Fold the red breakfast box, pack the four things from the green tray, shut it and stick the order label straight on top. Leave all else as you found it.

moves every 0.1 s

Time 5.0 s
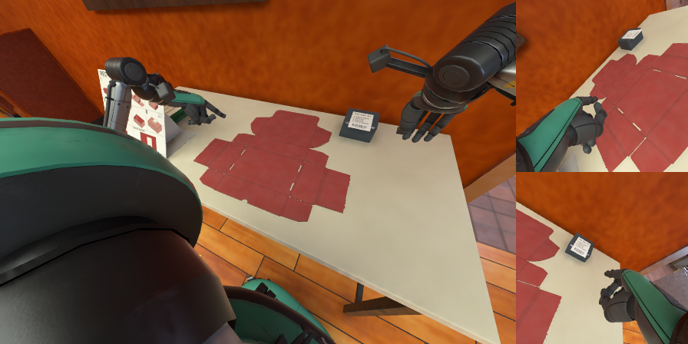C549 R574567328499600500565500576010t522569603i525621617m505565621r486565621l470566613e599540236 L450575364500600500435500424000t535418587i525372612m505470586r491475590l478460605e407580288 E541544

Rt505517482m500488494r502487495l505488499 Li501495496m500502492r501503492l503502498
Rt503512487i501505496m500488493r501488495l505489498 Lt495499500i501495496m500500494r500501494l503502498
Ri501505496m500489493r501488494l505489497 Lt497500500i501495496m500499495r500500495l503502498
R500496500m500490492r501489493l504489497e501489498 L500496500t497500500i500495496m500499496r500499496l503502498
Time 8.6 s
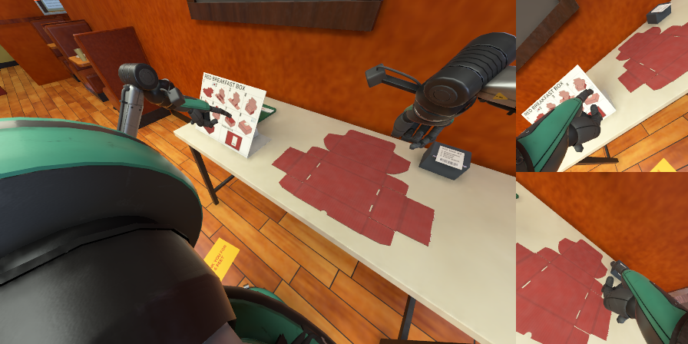C547 R578568332499600500565500576000t527584588i527643597m505540564r491535561l486530588e602526236 L455577368500600500435500424000t526416588i527357597m505460564r490462557l485471580e414584294 E541544

Rr499503498l502500497 Ll501500496
Rr500502498l501500497 Ll501500495
Rr500501499l501500497
Rl501500497 Ll501500495
Rl501500496 Ll501500495 E499500
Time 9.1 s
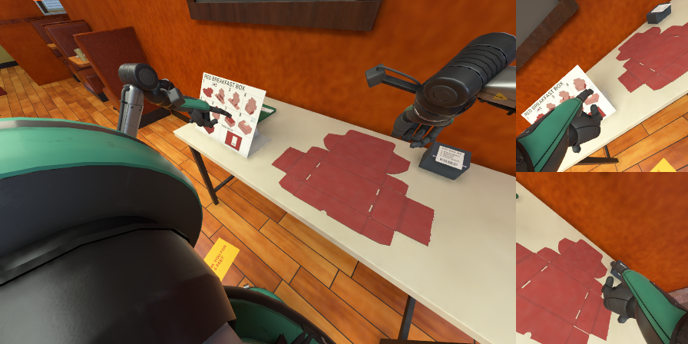C547 R578568332499600500565500576000t527584588i527643597m505540564r490538558l487529585e601526236 L455577368500600500435500424000t526416588i527357597m505460564r490462558l484472576e413584294 E541544

E486501
Rl501499496 Ll501500496 E458504
Rl501499496 Ll500500496 E424508
Rl501499496 E394511
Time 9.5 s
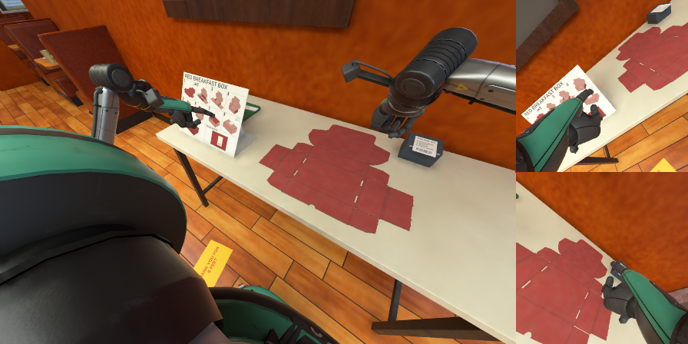C548 R564568342499600500555500584000t527584588i527643597m505540564r490538558l486529582e600526250 L437577361500600500446500416000t526416588i527357597m505460564r490462558l483472570e406584282 E533545

Rl501500496 Ll500499497 E379512
Rl501500496 Ll501499497 E383511
Rl501500496 Ll501499497 E406509
Rl501500496 Ll501499497 E442505
